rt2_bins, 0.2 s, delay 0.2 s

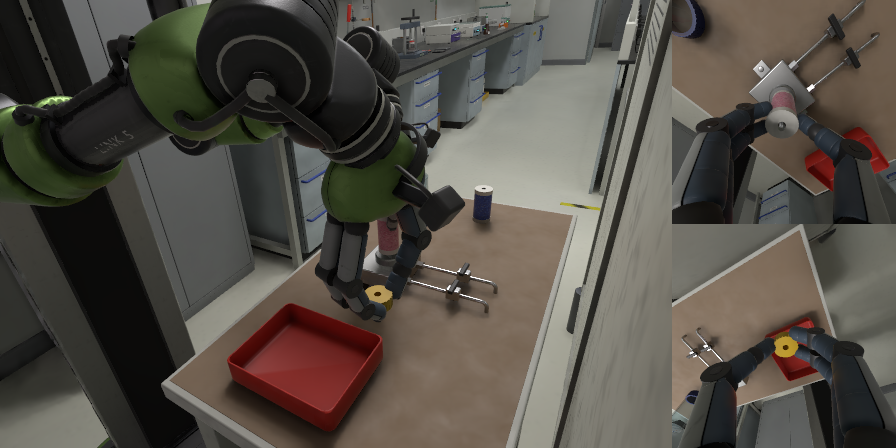R 609 83 177, 0 0 -100, -18 -98 0, 15, tips 0 -17 144, 12 14 146, -12 17 146. L 449 308 115, 0 0 -100, 80 -60 0, 25, tips 0 21 145, 12 -21 146, -12 -22 146. Camera 797 -148 410, -63 62 -47, 73 68 -9

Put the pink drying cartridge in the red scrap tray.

0 128 128 128 128 128 128 254 128 128 128 128 128 128 128 128 128 128 127 158 128 128 128 235 128 127 127 128 128 128 128 128 128
